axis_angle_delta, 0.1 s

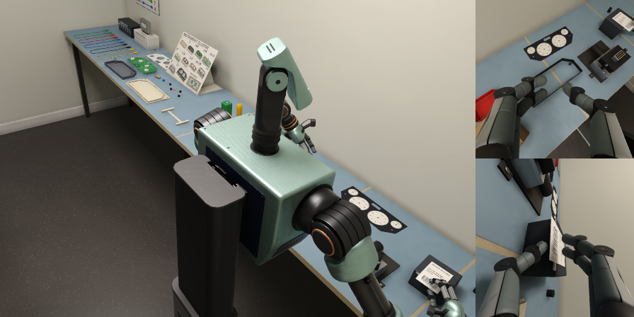R 546 -347 900, 58 79 -21, 25 7 97, 22, tips 0 -20 146, 12 19 147, -12 19 147. L 516 225 1099, 47 -40 -79, -64 -77 0, 24, tips 0 21 146, 12 -20 146, -12 -19 146. Base. Camera -472 -550 1924, 51 63 -58, 80 -59 6

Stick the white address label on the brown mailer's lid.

right position: 0.0 0.0 0.0; gripper: 1.3; thumb: 0.0 0.5 0.0; index: 0.0 -0.5 0.0; middle: 0.0 -0.5 0.0
left position: 0.0 0.0 0.0; gripper: 2.4; thumb: 0.0 0.0 0.0; index: 0.0 0.0 0.0; middle: 0.0 0.0 0.0
base: 0.0 0.0 0.0
